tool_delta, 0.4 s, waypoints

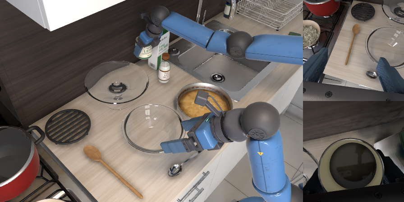R -11 747 1059, -28 91 29, 71 0 70, 78. L 85 572 438, -66 68 33, 57 17 81, 94. Camera 896, 2 71 70, 100 -3 0

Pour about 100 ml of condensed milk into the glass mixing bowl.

R500500500500500500486 L499500500500500500500
